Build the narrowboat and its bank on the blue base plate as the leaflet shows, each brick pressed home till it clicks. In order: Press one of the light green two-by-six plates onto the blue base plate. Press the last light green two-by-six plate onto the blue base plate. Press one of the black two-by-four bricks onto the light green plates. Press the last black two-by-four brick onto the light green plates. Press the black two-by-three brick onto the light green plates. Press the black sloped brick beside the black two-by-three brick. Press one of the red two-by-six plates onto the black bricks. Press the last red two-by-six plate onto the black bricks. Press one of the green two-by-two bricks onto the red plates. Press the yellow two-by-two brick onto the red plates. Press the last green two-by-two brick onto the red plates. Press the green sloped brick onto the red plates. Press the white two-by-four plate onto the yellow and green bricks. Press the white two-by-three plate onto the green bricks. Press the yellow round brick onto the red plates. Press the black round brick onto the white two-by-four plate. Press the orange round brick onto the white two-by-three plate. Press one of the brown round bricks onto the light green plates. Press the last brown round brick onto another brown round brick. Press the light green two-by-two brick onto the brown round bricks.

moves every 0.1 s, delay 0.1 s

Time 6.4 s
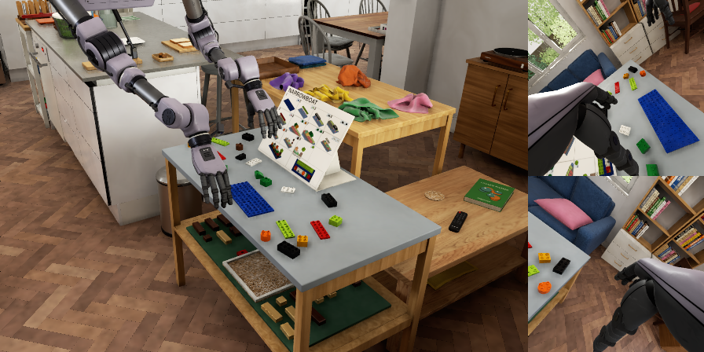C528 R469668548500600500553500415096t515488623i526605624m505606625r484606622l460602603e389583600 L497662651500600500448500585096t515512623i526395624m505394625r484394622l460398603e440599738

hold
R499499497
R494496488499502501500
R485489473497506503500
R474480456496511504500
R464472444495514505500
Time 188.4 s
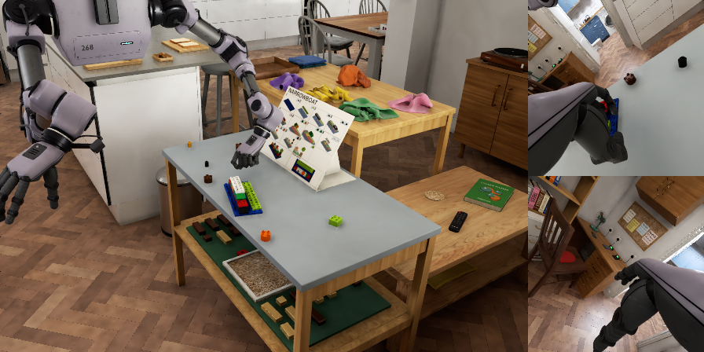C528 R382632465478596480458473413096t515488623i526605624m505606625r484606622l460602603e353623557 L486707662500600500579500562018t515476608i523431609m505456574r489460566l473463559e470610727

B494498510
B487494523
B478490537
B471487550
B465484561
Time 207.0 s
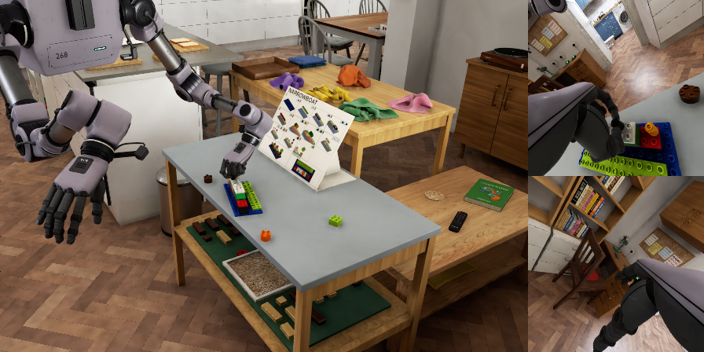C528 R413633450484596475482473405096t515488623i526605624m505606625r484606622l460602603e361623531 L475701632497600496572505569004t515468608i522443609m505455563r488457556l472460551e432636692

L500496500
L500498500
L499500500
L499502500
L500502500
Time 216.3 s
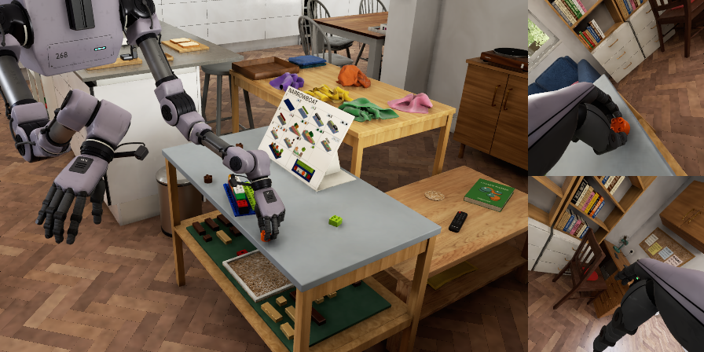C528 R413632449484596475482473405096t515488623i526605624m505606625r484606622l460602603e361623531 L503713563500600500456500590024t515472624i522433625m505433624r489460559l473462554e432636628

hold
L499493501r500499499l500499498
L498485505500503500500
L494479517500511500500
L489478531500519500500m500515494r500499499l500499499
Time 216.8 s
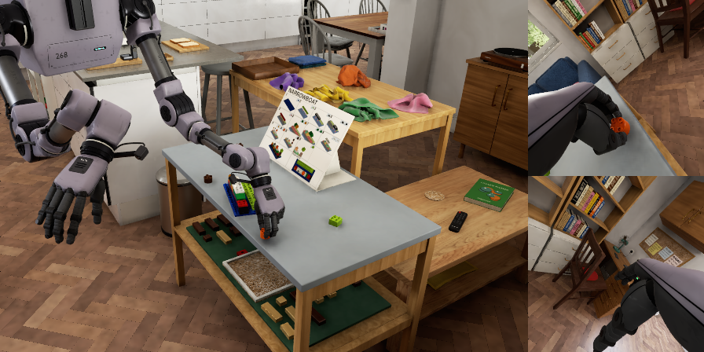C528 R413632449484596475482473405096t515488623i526605624m505606625r484606622l460602603e361623531 L503708565500600500459500591024t515472624i522433625m505433625r488458557l472461551e430639633

L484481541500526500500
L482485545500529500500
L482485547500531501500
L482486548500531501500
L482487547500531501500
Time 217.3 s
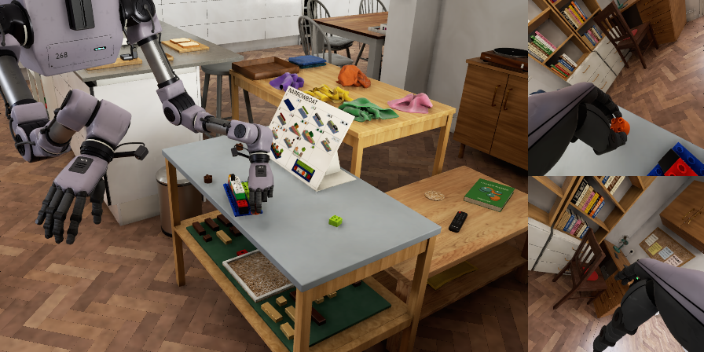C528 R413633450484596476482473405096t515488623i526605624m505606625r484606622l460602603e361623531 L494698588501600500509500600024t515472624i522433625m505433625r488457556l472460550e431643657

L481488547500530501500
L482488546500530501500
L483489546500530501500
L486495540500526502500
L487501534500522502500
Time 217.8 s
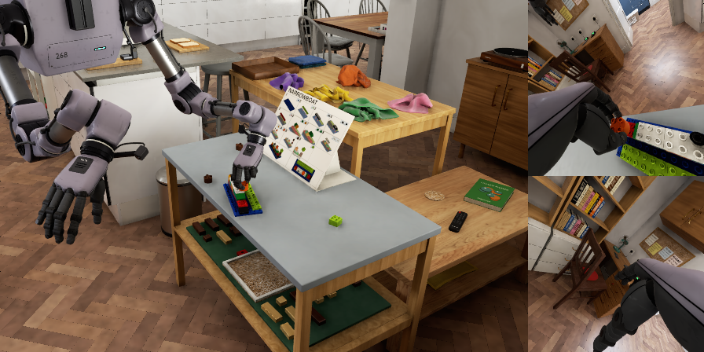C528 R413632450484596476482473405096t515488623i526605624m505606625r484606622l460602603e361623531 L484692613501600499560500580024t515472624i522433625m505433625r488457556l472460550e435640677

L492507520500513501500
L497510508501505500500
L499508502
L500504500500501501500
hold
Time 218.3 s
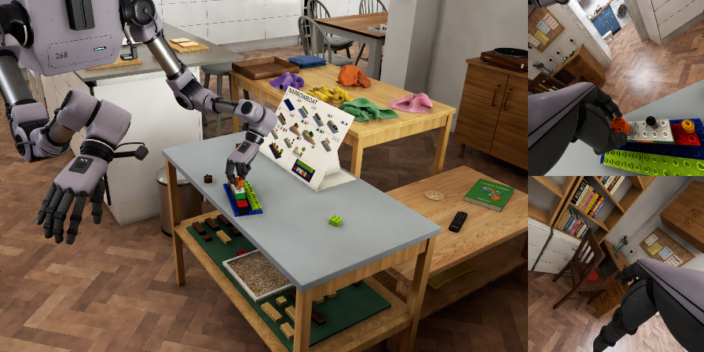C528 R413632449484596475482473405096t515488623i526605624m505606625r484606622l460602603e361623531 L480696620500600500573500569024t515472624i522433625m505433625r488457556l472460550e435640679

L500501500500500500500
hold
hold
hold
L500501500500499500500
L500502501500498500500
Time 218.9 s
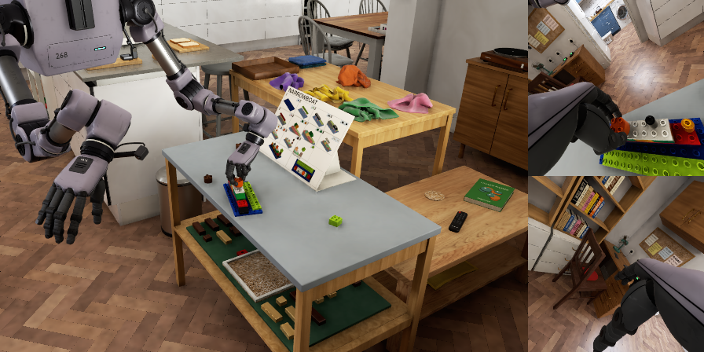C528 R413632450484596475482473405096t515488623i526605624m505606625r484606622l460602603e361623531 L480696620500600500573500569024t515472624i522433625m505433625r488457556l472460550e434640679

L500502501
L500502500
L500503499
L500503500
L501505501
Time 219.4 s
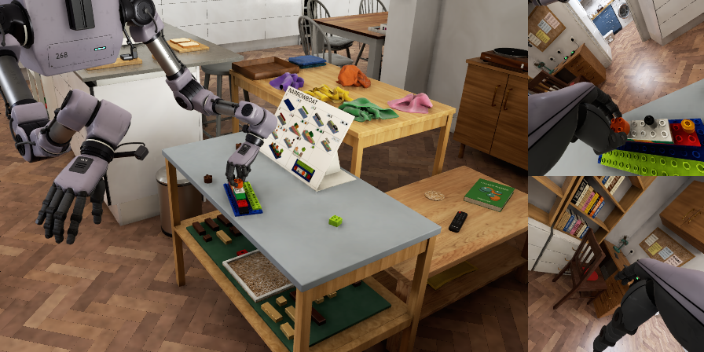C528 R413632450484596475482473405096t515488623i526605624m505606625r484606622l460602603e361623531 L480697620500600500572500570024t515472624i522433625m505433625r488457556l472460550e434640679

L502509501
L502511501
L501511502
L500512502
hold
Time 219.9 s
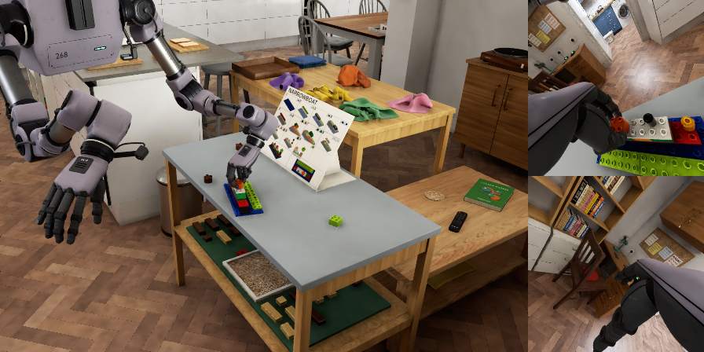C528 R413633450484596475482473405096t515488623i526605624m505606625r484606622l460602603e361623531 L481699620500600499572501569023t516471623i522432625m505433624r488457556l472460550e434640678

hold
L500508502t502479493i499513497m500511496
L500505501t500493498i500504499m500504499
L500503501t500501500i500499500m500500501
L500501500m500499500
L500500500
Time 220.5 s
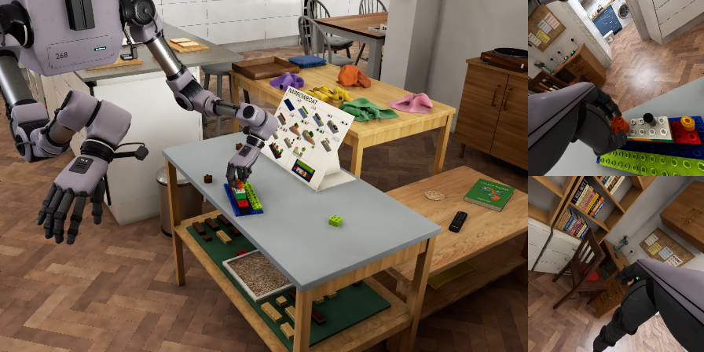C528 R413633449484596475482473405096t515488623i526605624m505606625r484606622l460602603e361623531 L481699620500600499572501570027t516473623i523430625m505432625r488457556l472460550e434640678

L500498500t500501500i500499500m500500499
L500492500t500502500i500497500m500498500
L499485501t500508500i501493500m500493500r500501503l500501503
L495477507500498500500t500512500i501490500m500489500r500501505l500501504
L489474514500496500500t500512500i501490500m500490500r500501505l500501504
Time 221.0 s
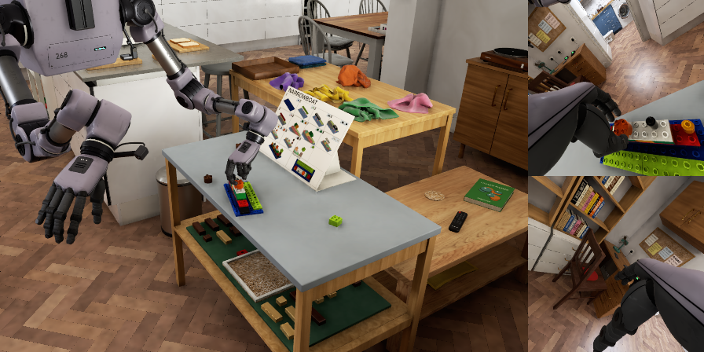C528 R413632449484596475482473405096t515488623i526605624m505606625r484606622l460602603e361623531 L480692621500600500571500571042t515481624i523423625m505424625r488458558l472461553e435638683

L478485528500493500500t500507501i500495501r500501505l500501505
L468500538500490500500r500501505l500501504
L463509543500489501500i500501500m500499501r500501504l500501504
L463512543500489501500
L465514541499489501500
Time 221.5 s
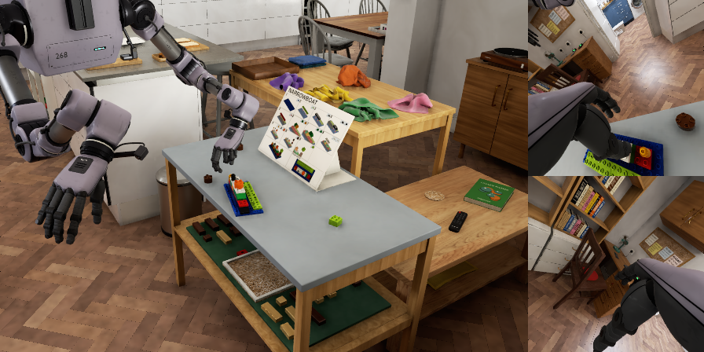C528 R413632450484596476482473405096t515488623i526605624m505606625r484606622l460602603e361623530 L464691641500600501557499582054t515488625i524419626m505418625r489460565l473462559e429621717

L467516538499489500500
L472518533500491500500
L479518525500493500500
L488515514
L494512507500498500500
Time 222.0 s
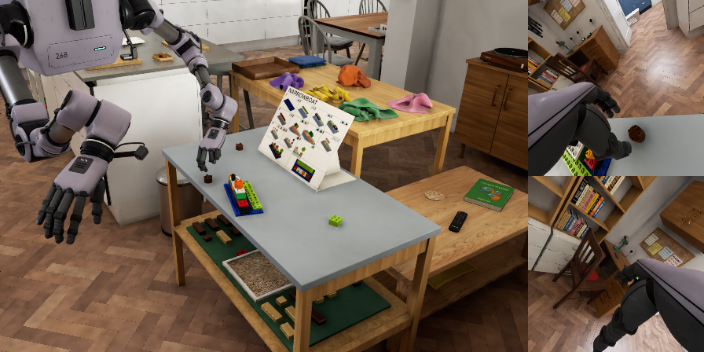C528 R413632450484596476482473405096t515488623i526605624m505606625r484606622l460602603e361623531 L450700656500600500545500589054t515488625i524419625m505418626r489460565l473462559e424606730

L498507503
L500503501
hold
hold
L500508500t500498500i500502500m500502500
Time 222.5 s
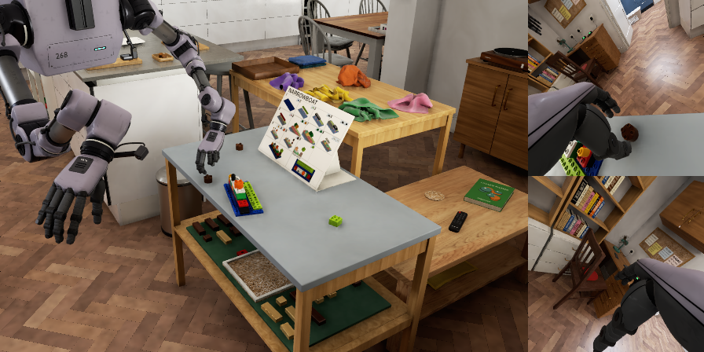C528 R413632449484596475482473405096t515488623i526605624m505606625r484606622l460602603e361623531 L450702657500600500544500590054t515488625i524419625m505418626r489460565l473462559e422608730

L500517500500499501500t500495500i500505500m500506500
L500521499t500492500i499508500m500509500
L500521499500499500500t500490500i499510500m500510500
L500514500t500489500i499511500m500510500
L500508500t500489500i499511500m500511500
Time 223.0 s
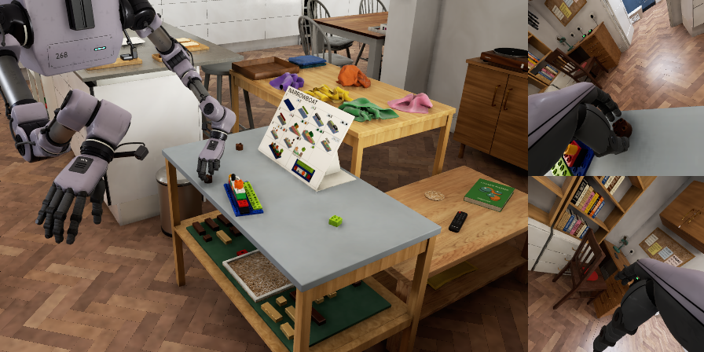C528 R413632449484596475482473405096t515488623i526605624m505606625r484606622l460602603e361623531 L450712657499600500542500591031t515477625i522431626m505430626r489460566l473462559e415619724

L501503500t500490500i499505500m500506500
Lt500495499i500503499m500503499
Lt501483494i499508497m500507496r500500498l500500498
Lt502473489i499515495m500513493r500500497
Lt503470488i499516495m500515493l500500497
Lt503470489i499517495m500515494r500500497
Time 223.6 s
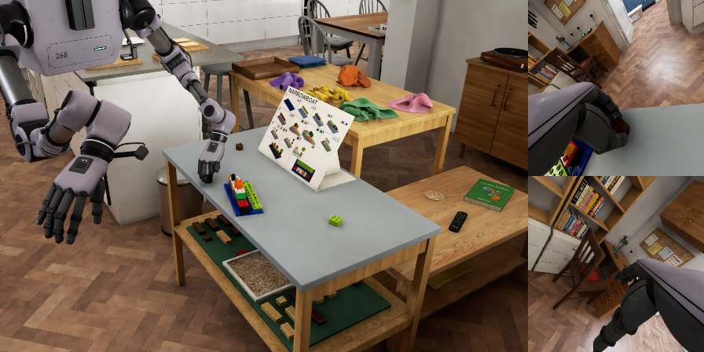C528 R413633450484596475482473405096t515488623i526605624m505606625r484606622l460602603e361623531 L450713657500600500542500591024t515473624i522434625m505434625r489460563l473462558e414620724

Lr500500497l500500498
Ll500500498
Lr500499497l500500498
hold
Lr500499497l500499498
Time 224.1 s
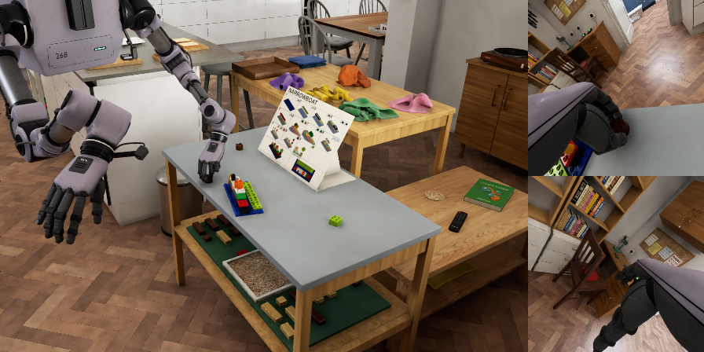C528 R413632450484596475482473405096t515488623i526605624m505606625r484606622l460602603e361623531 L450713657500600500542500591024t515473624i522434625m505434625r488459559l473462554e414620724

hold
hold
L500493500t504470489r500499499l500499498
L500484500
L501471501
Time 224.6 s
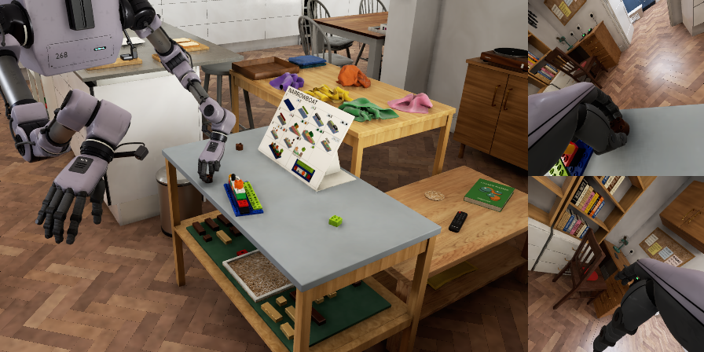C528 R413632449484596475482473405096t515488623i526605624m505606625r484606622l460602603e361623531 L450710657500600500542500591024t515473624i522434625m505434625r488458556l472461552e416616726

L503461498500499500500
L512459487500495500500
L522464474499490500500
L530476464499486500500
L536487459499484500500
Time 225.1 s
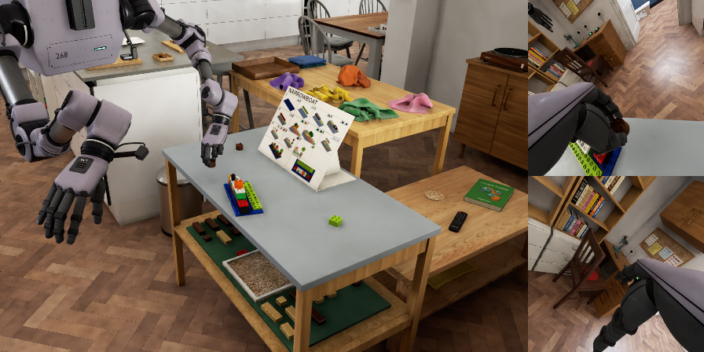C528 R413632450484596475482473405096t515488623i526605624m505606625r484606622l460602603e361623531 L457691649500600500533500594024t515473624i522434625m505434625r488457556l472461551e431602730

L538494457500483500500
L538495458500483500500
L539496457500483500500
L538497458500483499500
L537499458500483499500
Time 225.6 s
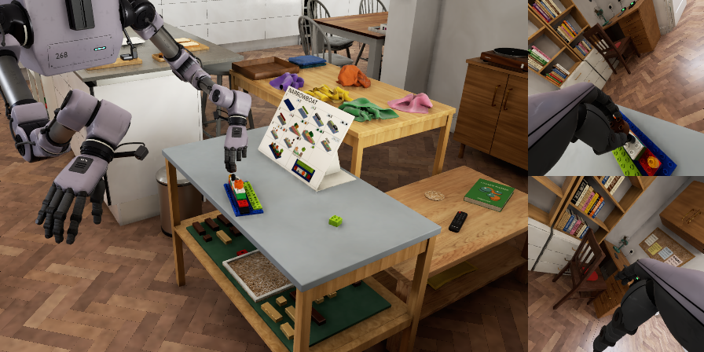C528 R413632450484596475482473405096t515488623i526605624m505606625r484606622l460602603e361623531 L478687626499600500501500600024t515473624i522434625m505434625r488457556l472461551e425632706

L537503458500483499500
L532517464500486499500t505470488l500499500
L524532472501489499500
L513539485501494499500
L503538495
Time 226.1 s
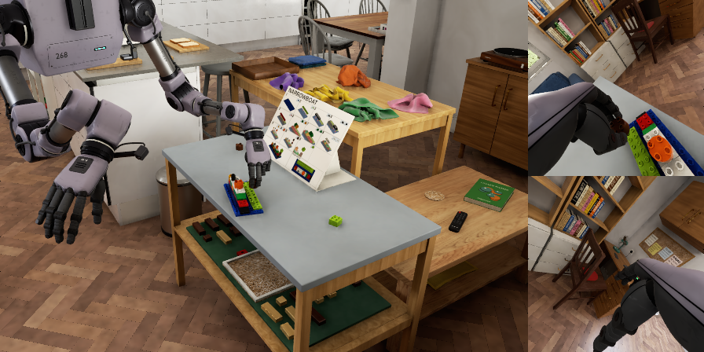C528 R413632449484596475482473405096t515488623i526605624m505606625r484606622l460602603e361623531 L495696608499600500475500597023t516472624i522434626m505434625r488457556l472460551e425644676

L499528501
L499516501
L500508501
L500504501
hold
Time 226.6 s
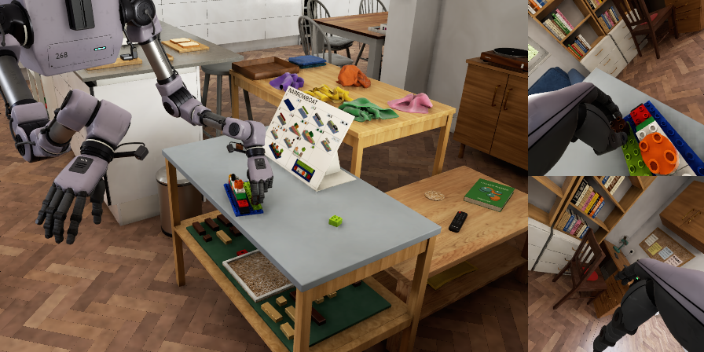C528 R413632450484596475482473405096t515488623i526605624m505606625r484606622l460602603e361623531 L495707607500600500475500597023t516472624i522434626m505434625r488457556l472460551e424645673

L500501500
hold
hold
L502502501
L503503501500499500500
L502503501
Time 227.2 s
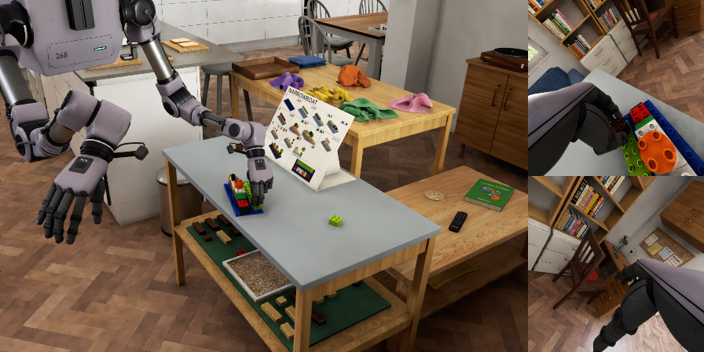C528 R413632450484596475482473405096t515488623i526605624m505606625r484606622l460602603e361623531 L496708608500600500475500597023t516472624i522434626m505434625r488457556l472460551e424645673

L500502500
L500503500
L500504500
L500506501
L500509501
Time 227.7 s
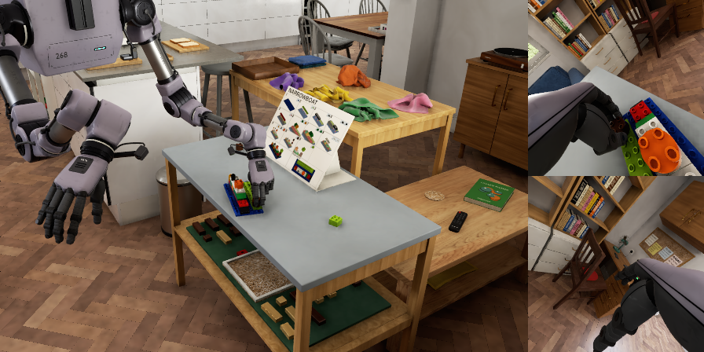C528 R413632450484596475482473405096t515488623i526605624m505606625r484606622l460602603e361623531 L496709608500600500474500597023t516473624i522434626m505434625r488457556l472460551e424645673

L500511502
L499512503
Lt502469489
hold
L498511503
hold
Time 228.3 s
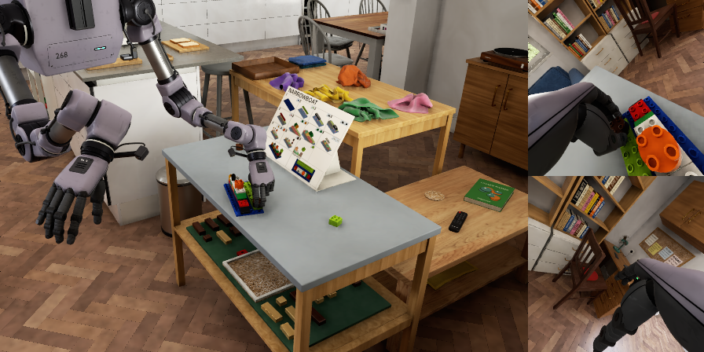C528 R413633449484596475482473405096t515488623i526605624m505606625r484606622l460602603e361623531 L496710608501600499474501597024t516474624i522435625m505435624r488457556l472460551e424645672

Lt502476492i499512496m500511496
L498509502t500492498i500504499m500504499
L499506502t500501500i500499500m500499500
L500503501
L500501501i500499500m500499500
L500499500t500501500
L500498500t500503500i500498500m500497500
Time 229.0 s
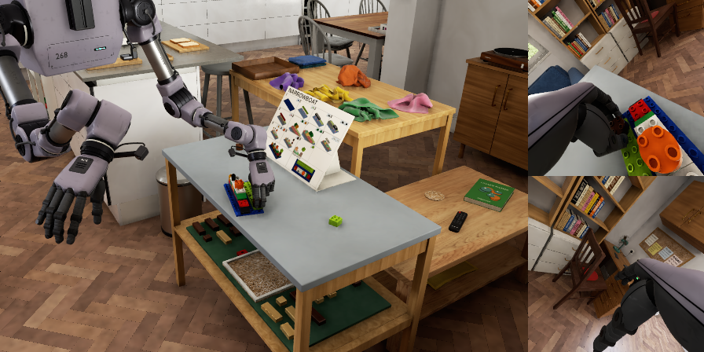C528 R413632449484596475482473405096t515488623i526605624m505606625r484606622l460602603e361623531 L497710608500600500474500597028t516476624i522432625m505433625r488457556l472460551e425645672

L500492500t500506500i501493500m500493500r500501503l500501502
L499484502t499508500i501490500m500489500r500502506l500501504
L496478512500499500500t499509500i501489500m500489500r500502506l500501504
L493476524500497500500t500507500r500501506l500501505
L489485533500495501500m500496500l500501504
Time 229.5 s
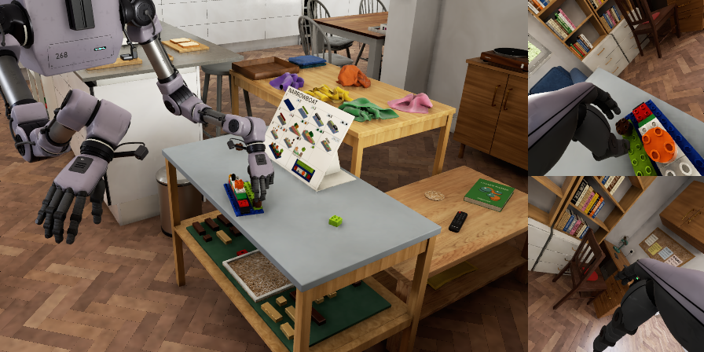C528 R413632449484596475482473405096t515488623i526605624m505606625r484606622l460602603e361623531 L495701613501600500472500596051t515486624i524420625m505420625r489460563l473461556e424643682

L488497535500495501500r500500503l500501503
L490501528499496500500l500501502
L494501517499498500500
L498501508
hold
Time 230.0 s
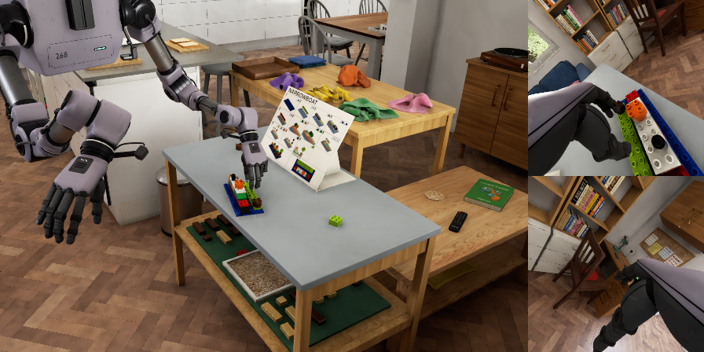C528 R413632450484596475482473405096t515488623i526605624m505606625r484606622l460602603e361623531 L491700625500600499466501594054t515488624i524419625m505418625r489460566l473462559e421638697

hold
hold
B499501501
B500503508
B501508520
B501514535
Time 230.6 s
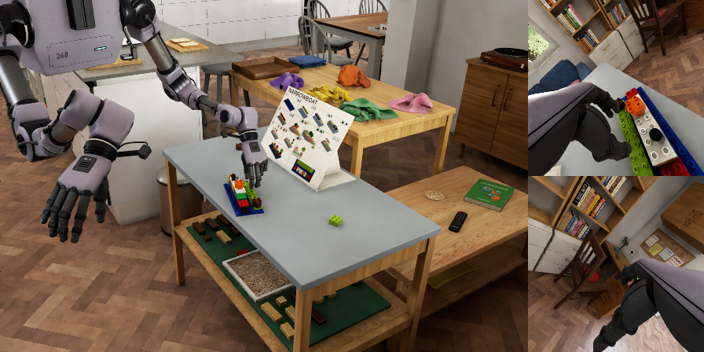C528 R418632452485596475485473405096t515488623i526605624m505606625r484606622l460602603e365623532 L491700630500600499464501593054t515488624i524419625m505418625r489460566l473462559e420638700

B501520548
B501523558
B502527566
B502528569
B501529572
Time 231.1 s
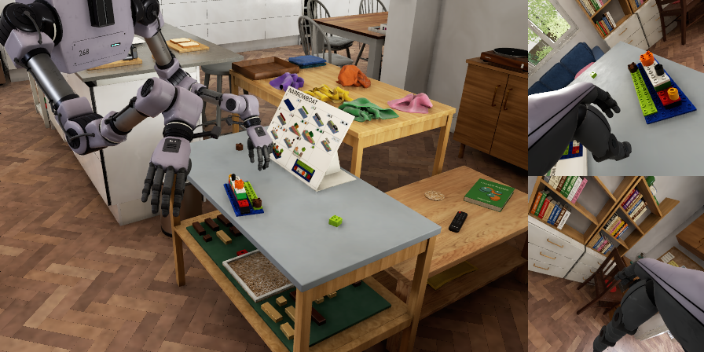C528 R465632481491596472506473404096t515488623i526605624m505606625r484606622l460602603e395623547 L496700671500600499444501583054t515488624i524419625m505418625r489460566l473462559e411638723

B501528570
B501526565
B501523558
B501519547
B501513534
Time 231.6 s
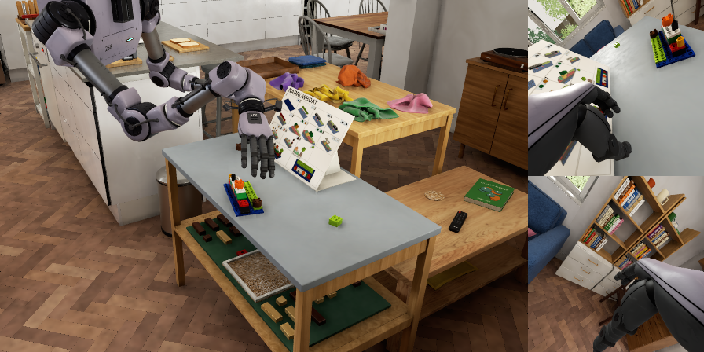C528 R505633522497596471528473408096t515488623i526605624m505606625r484606622l460602603e421623569 L491700713500600499426501568054t515488624i524419625m505418625r489460566l473462559e396638744

B501507519
hold
hold
hold
hold
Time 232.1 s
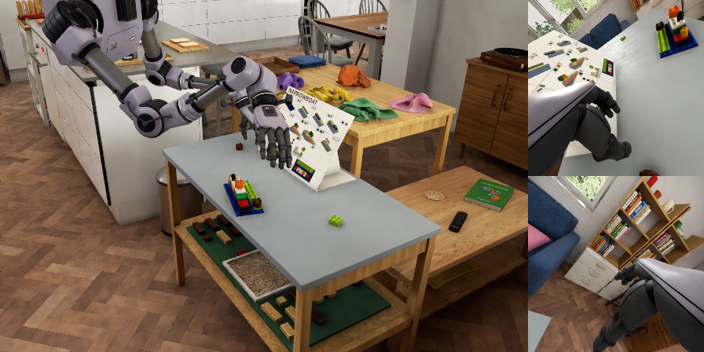C528 R509632527498596471531473409096t515488623i526605624m505606625r484606622l460602603e425623572 L490700718500600499424501565054t515488624i524419625m505418625r489460566l473462559e394638746

hold
L496500504500499500500
L491499509500498500500
L483499516501497500500
L477499521500496500500
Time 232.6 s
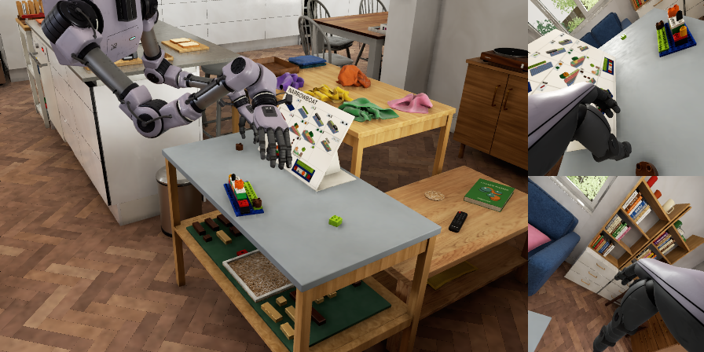C528 R509632527499596471531473409096t515488623i526605624m505606625r484606622l460602603e425623572 L486700722500600500422500563054t515488624i524419625m505418625r489460566l473462559e390635751

L475501523500495500500
L478503522500496500500
L485506514500497500500
L493506507
L497504502
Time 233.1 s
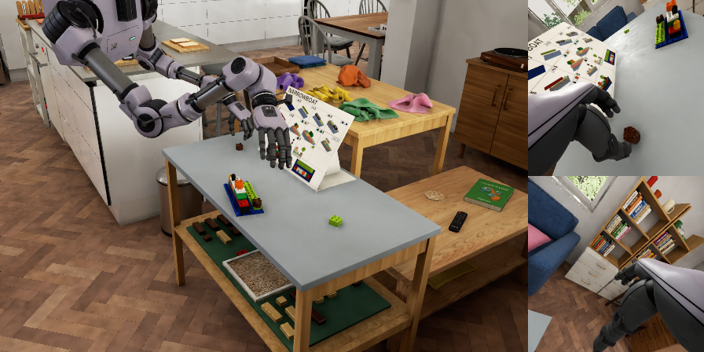C528 R509632527498596471531473409096t515488623i526605624m505606625r484606622l460602603e425623572 L476702731500600500418500558054t515488624i524419625m505418625r489460566l473462559e382626762

L499502501
hold
hold
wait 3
L501500499
hold
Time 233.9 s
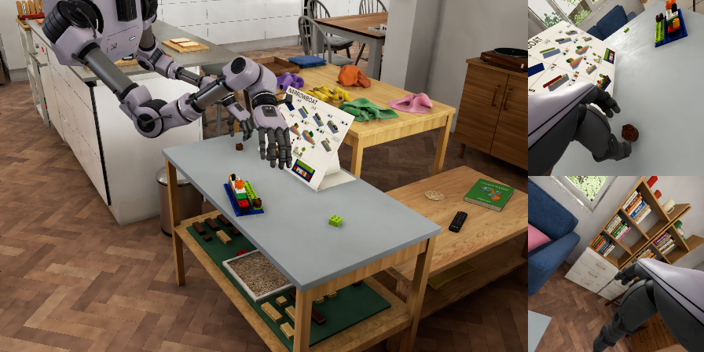C528 R509632527499596471531473409096t515488623i526605624m505606625r484606622l460602603e425623572 L476702732500600500419500558054t515488624i524419625m505418625r489460566l473462559e382627761

hold
hold
L499508500t500497500i500502500m500501500
L499517500t500494501i500505500m500505501
L500521500t500491501i499508500m500508501
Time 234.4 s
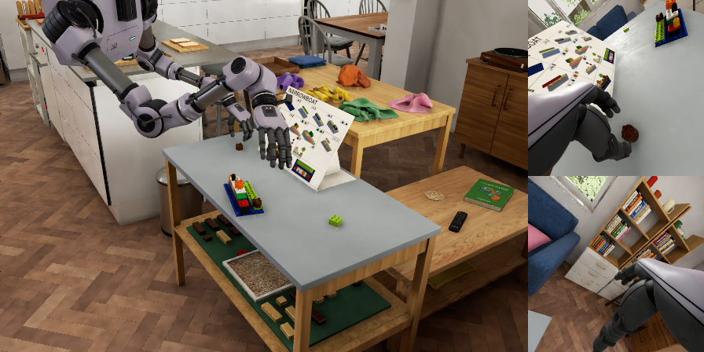C528 R509633528499596471531473409096t515488623i526605624m505606625r484606622l460602603e425623572 L476705732500600500419500558052t515487624i523420625m505419625r489460566l473462559e382629759

L500520500t500490500i499510500m500510500
L500515500t500489500i499511500m500510500
L500508500t500489500i499511500m500511500
L500503500t500491500i500505500m500510500
Lt500496499i500503499m500502499
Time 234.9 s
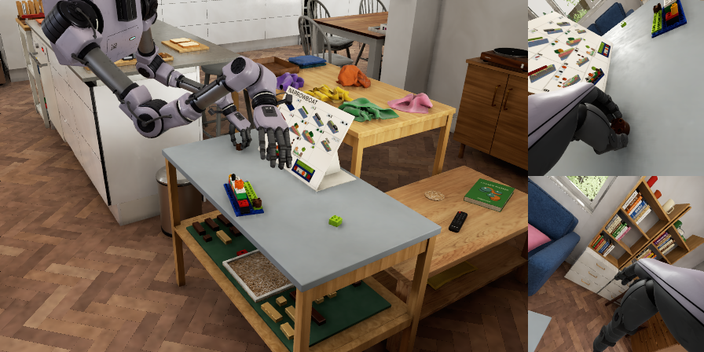C528 R509632527499596471531473409096t515488623i526605624m505606625r484606622l460602603e425623572 L476712731500600500419500558026t515474625i522433626m505433626r489460566l473462559e383633754

Lt501483494i499508497m500506496r500500498l500500498
Lt502472489i499513495m500511494r500500497
Lt503469488i499516495m500514494r500500497l500500497
Li499516495m500515494r500500497
Lr500500497l500500498
